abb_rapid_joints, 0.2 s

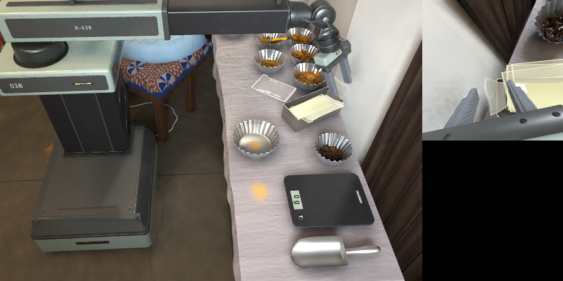R joints -89 314 -11 -66 -124, 112 936 108, 18 40 -90, 60 -77 -22, 56. Torso joints 538. Camera 1031 477 907, -66 3 -75, 5 100 0
MoveAbsJ [-88.9,313.9,-10.9,-66.3,-124.1], vmax, fine, tool0;
g_MoveTo 55.9;
Set_torso [538.4];

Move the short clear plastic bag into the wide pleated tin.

MoveAbsJ [-89.3,312.2,-11.1,-66.4,-123.6], vmax, fine, tool0;
g_MoveTo 15.9;
